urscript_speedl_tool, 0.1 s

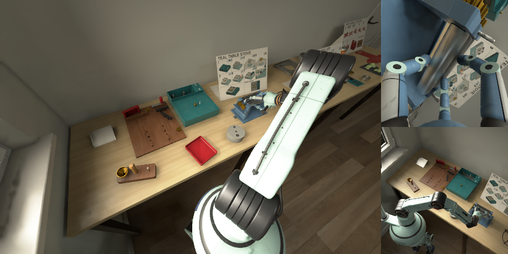R 408 586 695, -39 59 70, -26 -81 53, 55, tips 0 -37 147, 30 17 147, -31 18 147. Base. Camera 700, 0 78 63, 100 0 0

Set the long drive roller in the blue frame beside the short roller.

speedl(in_tool([0.001, -0.003, -0.022, 0.00, 0.00, 0.00]), a=5)
rq_move(158)
set_thumb([0.000, 0.000, 0.000])
set_index([0.000, 0.000, 0.000])
set_middle([0.000, 0.000, 0.000])
set_base([0.000, 0.000, 0.00])
